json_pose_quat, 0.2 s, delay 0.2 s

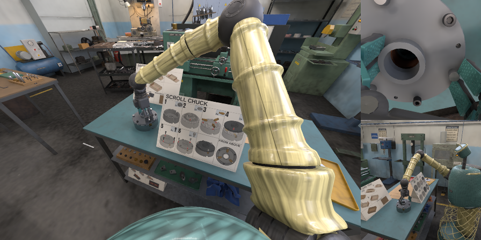R 771 -34 75, 0 0 -100, -97 -26 0, 99. Base. Head -20 40. Camera 131 -30 554, 72 -27 -64, -35 -94 0
{"arm": {"position": [0.771, -0.034, 0.075], "rotation": [0.001, 0.793, -0.609, -0.002], "gripper": 0.099}, "base": [0.000, 0.000, 0.000], "head": [-0.356, 0.700]}

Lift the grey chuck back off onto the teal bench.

{"arm": {"position": [0.771, -0.034, 0.085], "rotation": [-0.002, 0.793, -0.609, 0.000], "gripper": 0.090}}
